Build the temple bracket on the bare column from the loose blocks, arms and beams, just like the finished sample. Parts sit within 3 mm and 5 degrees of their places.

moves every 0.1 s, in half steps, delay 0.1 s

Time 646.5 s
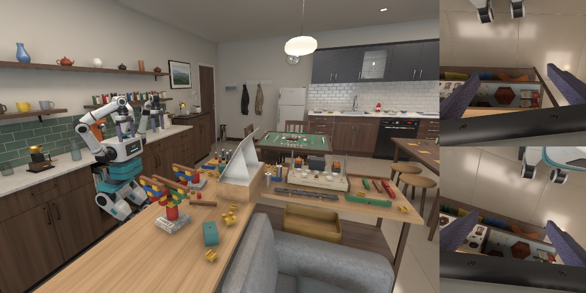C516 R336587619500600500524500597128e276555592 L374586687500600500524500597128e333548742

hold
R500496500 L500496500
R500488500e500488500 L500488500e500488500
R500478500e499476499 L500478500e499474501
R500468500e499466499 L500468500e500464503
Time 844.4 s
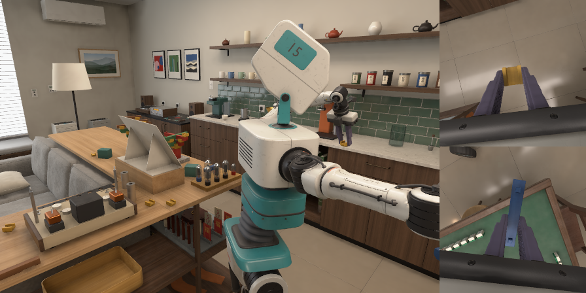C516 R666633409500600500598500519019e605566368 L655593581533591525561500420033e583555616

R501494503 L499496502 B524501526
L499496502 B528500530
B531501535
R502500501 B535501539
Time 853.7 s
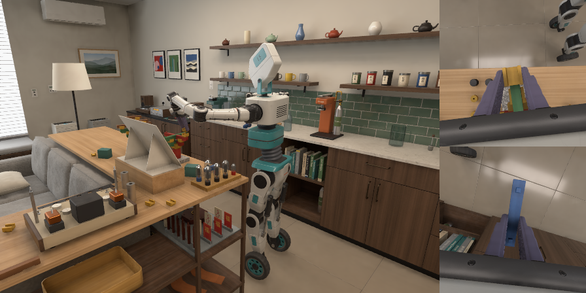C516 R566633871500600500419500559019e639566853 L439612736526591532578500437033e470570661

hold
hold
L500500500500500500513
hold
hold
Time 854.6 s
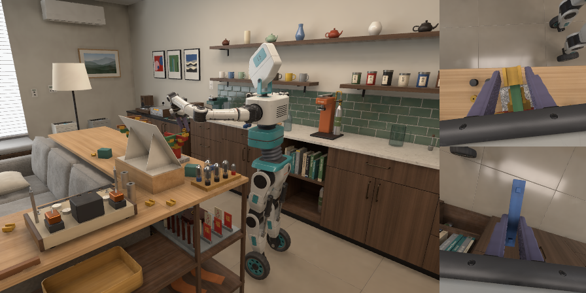C516 R566633871500600500419500559019e639566853 L439611736526591532577500437046e470570662

L501442494500492500500
L503422481500486500500
L509422446500476500500
L516436410500466500500
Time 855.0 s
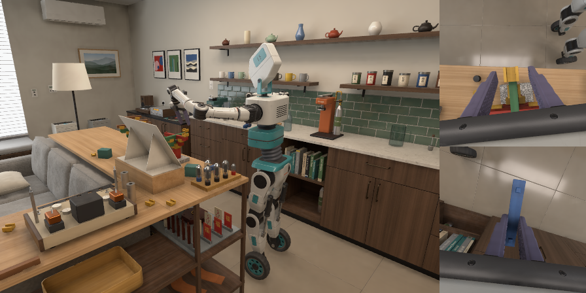C516 R566633871500600500419500559019e639566853 L440596731522591534584500446058e472565657

L520458387500458500500
L522478379501456498500
L523492377501454498500
L522498375499452497500
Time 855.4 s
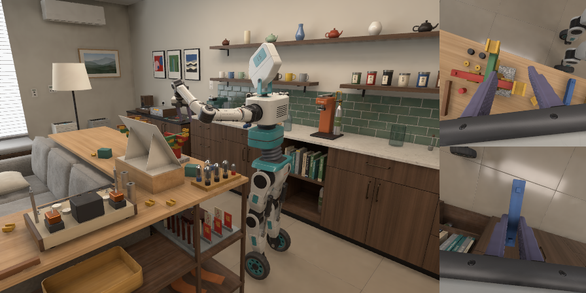C516 R566633871500600500419500559019e639566853 L445590705508591540597501478058e485568633

L521500372499450497500
L520502374498450499500
L520502374498448499500e586526435
L517500372501446498500e582530451
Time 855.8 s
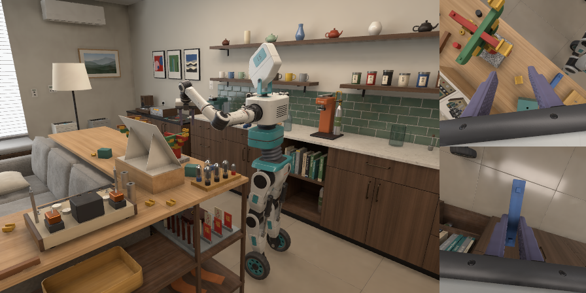C516 R566633871500600500419500559019e639566853 L449590680494591541599501512058e500572619

L510502371501444498500
L507502369498444499500e579506466
L500502369498442499500e588480467
L494502368498442499500e587458474
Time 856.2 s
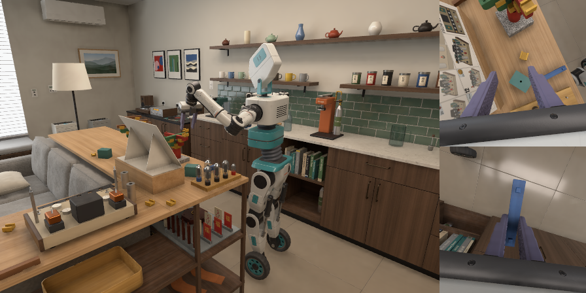C516 R566632871500600500419500559019e639566853 L451590647476591534581500558058e524575607

L488500367498442499500e577448485
L481498368498442499500
L476498368499442502500
L473500366499440502500
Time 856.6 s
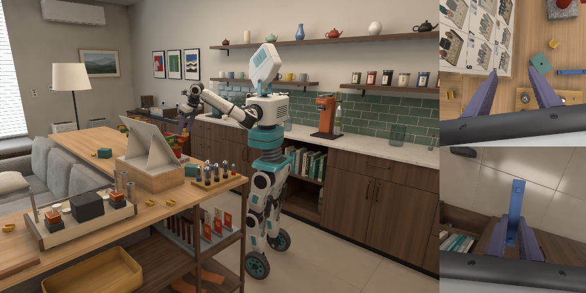C516 R566633871500600500419500559019e639566853 L447590617464591520548499588058e536567605

L474502364498440499500
L472502368497442501500e483488503
L474506369497444501500e473490505
L474514369497444501500e468488506
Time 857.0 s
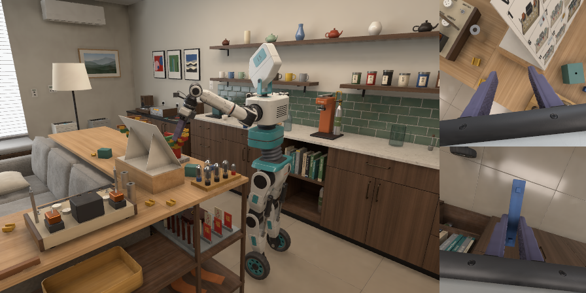C516 R566632871500600500419500559019e639566853 L442590587460591503505499600058e533563605

L475536376497444501500e461498507
L478558386498446499500e462506508
L483586409498448499500
L487608431497450501500
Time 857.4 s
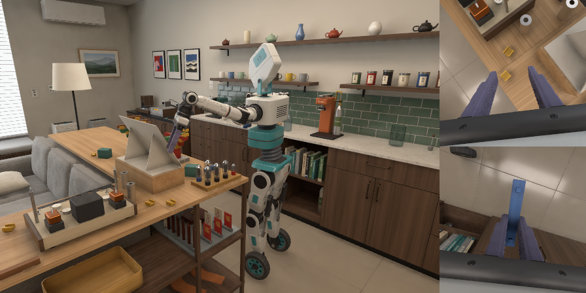C516 R566632871500600500419500559019e639566853 L438603562463592486464499593058e525564607

L493622461497452501500
L497626483497456501500
L500622496499462502500e504526496
L500612500500466500500e493526501
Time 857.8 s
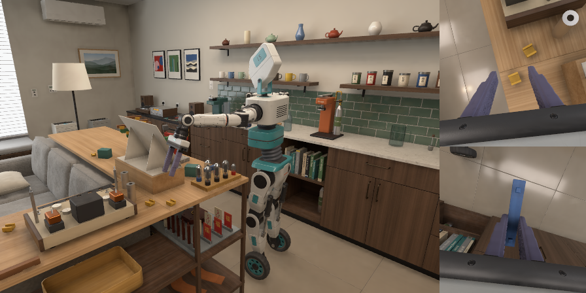C516 R566633871500600500419500559019e639566853 L437630556469591473435500576058e526569606

L499590502500474500500
L499568502500480500500
L502544501500488500500
L502526501500494500500
